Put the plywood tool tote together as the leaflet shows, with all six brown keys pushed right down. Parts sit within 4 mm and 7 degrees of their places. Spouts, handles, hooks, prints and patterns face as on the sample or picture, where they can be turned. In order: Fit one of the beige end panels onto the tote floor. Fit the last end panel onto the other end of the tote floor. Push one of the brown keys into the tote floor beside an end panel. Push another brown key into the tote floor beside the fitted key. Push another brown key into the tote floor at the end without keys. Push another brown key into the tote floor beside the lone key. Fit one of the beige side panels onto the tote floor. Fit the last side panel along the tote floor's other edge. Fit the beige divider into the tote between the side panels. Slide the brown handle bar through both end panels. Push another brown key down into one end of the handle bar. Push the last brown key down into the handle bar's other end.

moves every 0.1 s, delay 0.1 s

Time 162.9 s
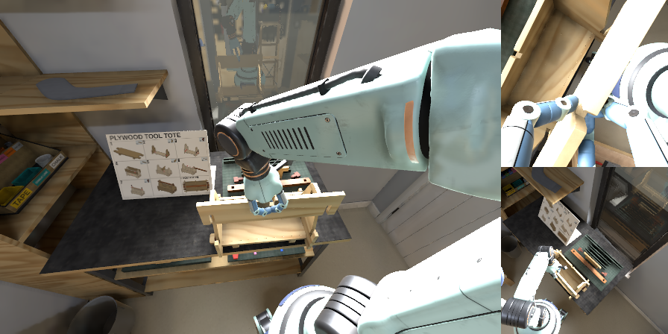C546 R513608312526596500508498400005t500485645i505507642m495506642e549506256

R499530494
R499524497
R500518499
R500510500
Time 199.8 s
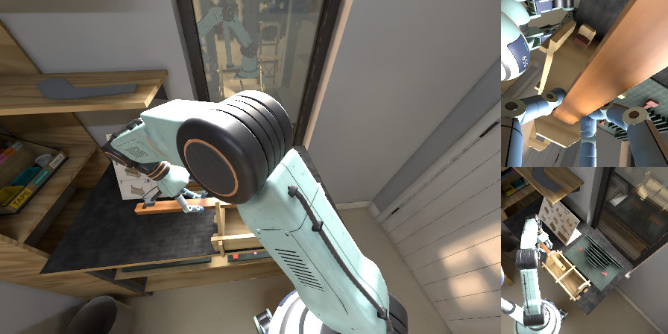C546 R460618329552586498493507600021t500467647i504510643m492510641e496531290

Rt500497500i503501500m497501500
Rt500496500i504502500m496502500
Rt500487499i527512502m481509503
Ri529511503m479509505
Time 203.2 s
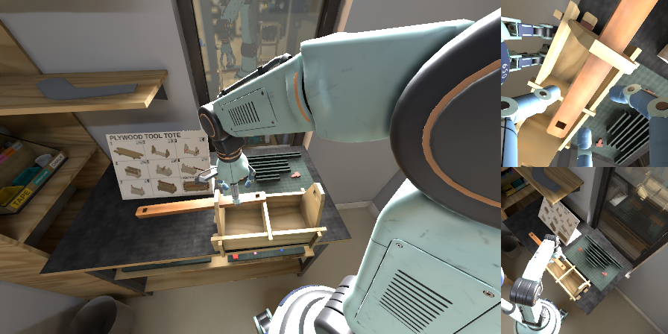C546 R489610331506600501490500600063t500460646i534520646m466520646e535509272

R501516499
R500513499
R500507500
hold
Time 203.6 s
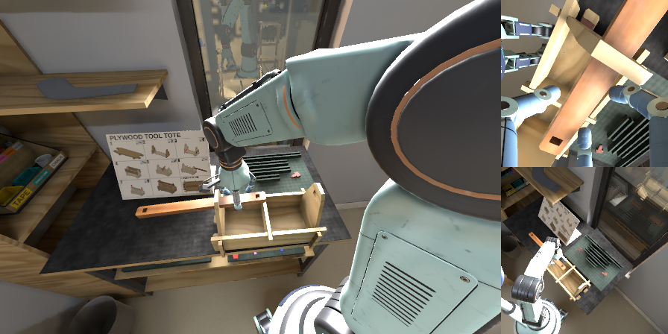C546 R490616331506600501490500599063t500460646i534520646m466520646e534510274

hold
R500500500
Rt500504500i496497500m504498500
hold
Rt500504500i496497500m504498500
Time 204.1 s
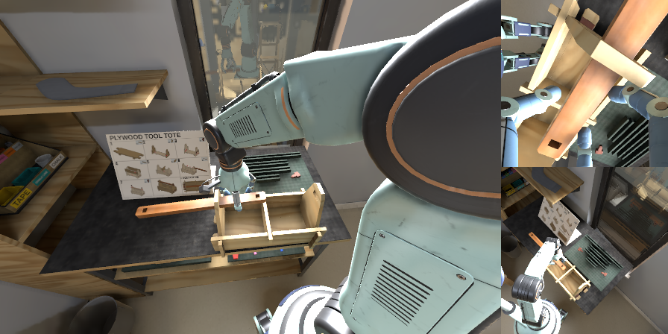C546 R490617331506600501490500599057t500463646i531518646m468518646e534510274

Rt500504500i496497500m504498500
Rt500504500i496498500m504498500
Rt500504500i496498500m504498500
Rt500504500i496498500m504498500
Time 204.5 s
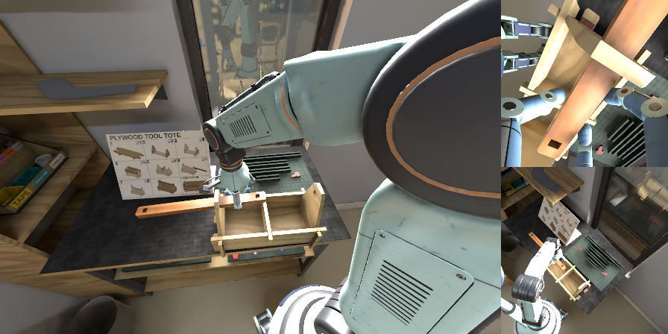C546 R490617331506600501490500599047t500468646i527516646m473516646e534510274

Rt500504500i496498500m504498500
Rt500499500i496497500m504497500
Ri496497500m499500500
Ri496497500
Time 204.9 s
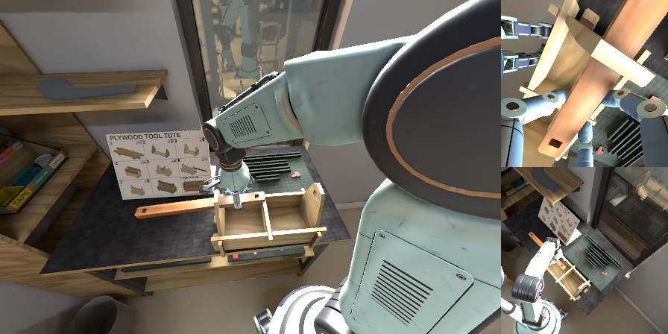C546 R490616331506600501490500599042t500468647i523514647m476514647e534510274

Ri496497500
Ri495496500
Ri495496499
Ri495496499
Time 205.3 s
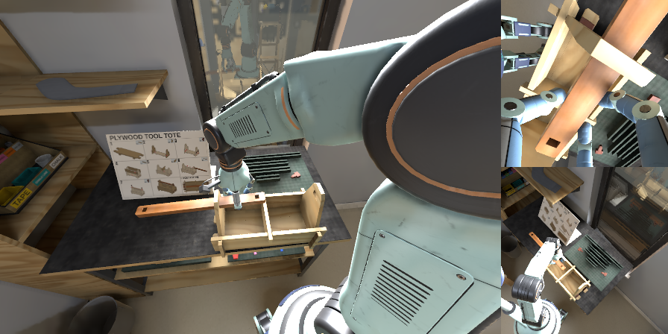C546 R490616331506600501490500599042t500467647i520513647m474515647e534510274

Ri495495499
Ri495495499
Ri495495499
Rt500501500i495495499
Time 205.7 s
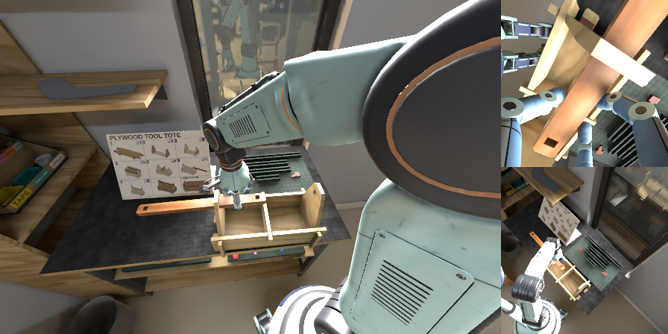C546 R490616331506600501490500599040t500466647i516512648m474515647e534510274

Rt500501500i494495499
Ri494494499
Ri494494499
Ri494494499
